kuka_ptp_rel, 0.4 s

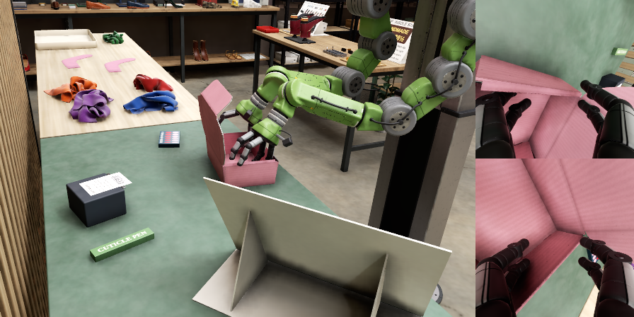R joints 0 -26 56 73 141 82 -163, 563 -257 71, 55 -25 -80, 60 -55 58, 80, tips 18 -48 147, 18 48 146, -18 48 146, -18 -51 146. L joints -34 11 20 75 134 88 22, 607 -51 72, 60 0 -80, 77 25 59, 82, tips 18 48 147, 18 -50 145, -18 -48 146, -18 48 146. Torso joints 731. Base. Camera 1179 935 637, -43 -79 -43, -88 47 4

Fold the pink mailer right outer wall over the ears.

R: PTP_REL {A1 -0.05, A2 -0.30, A3 0.11, A4 0.28, A5 -0.07, A6 0.08, A7 0.01}
R: GRIP(80.0)
R: SET_ring({ring_x 0.0, ring_y 2.8, ring_z 0.5})
L: PTP_REL {A1 -0.04, A2 -0.22, A3 0.12, A4 0.25, A5 -0.07, A6 0.13, A7 -0.06}
L: GRIP(64.6)
L: SET_index({index_x 0.0, index_y 0.8, index_z 1.1})
